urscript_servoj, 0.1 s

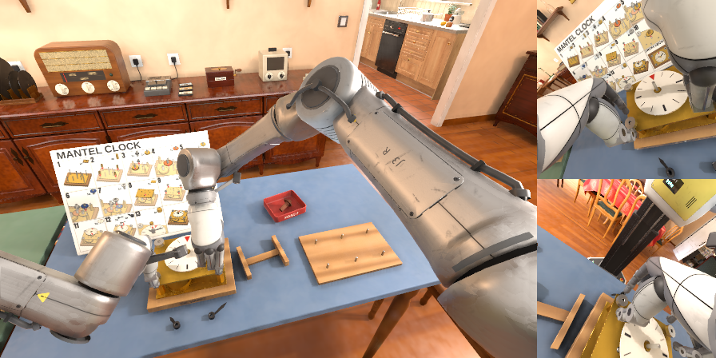R joints 100 24 -126 70 -23 77 36, 533 -14 104, -3 2 -100, -100 6 3, 19, tips 15 26 134, 17 76 135, 7 47 80, -10 43 71. L joints 94 50 -122 135 31 -75 138, 541 130 104, 2 -1 -100, -98 -22 -2, 19, tips 14 -26 134, 17 -76 136, 7 -47 80, -11 -43 71. Torso joints 726. Base. Camera 140 -23 638, 76 -23 -61, -28 -96 0
servoj([1.7401, 0.4173, -2.1967, 1.2255, -0.4084, 1.3362, 0.6220]) # right
rq_move(207) # right
set_thumb([0.015, 0.026, 0.134]) # right
set_index([0.017, 0.076, 0.135]) # right
set_middle([0.007, 0.047, 0.080]) # right
set_ring([-0.010, 0.043, 0.071]) # right
servoj([1.6454, 0.8701, -2.1235, 2.3596, 0.5406, -1.3096, 2.4036]) # left
rq_move(207) # left
set_thumb([0.014, -0.026, 0.134]) # left
set_index([0.017, -0.076, 0.136]) # left
set_middle([0.007, -0.047, 0.080]) # left
set_ring([-0.011, -0.043, 0.071]) # left
set_torso([0.726])
set_base([0.000, 0.000, 0.0000])

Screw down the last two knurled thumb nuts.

servoj([1.7444, 0.3273, -2.1819, 1.1427, -0.5502, 1.4806, 0.4363]) # right
rq_move(208) # right
set_thumb([0.014, 0.026, 0.134]) # right
set_index([0.016, 0.075, 0.135]) # right
set_middle([0.007, 0.047, 0.079]) # right
servoj([1.6387, 0.7613, -2.0434, 2.3291, 0.7922, -1.5156, 2.6438]) # left
set_index([0.016, -0.075, 0.135]) # left
set_ring([-0.011, -0.044, 0.070]) # left
set_base([0.000, 0.000, 0.0002])
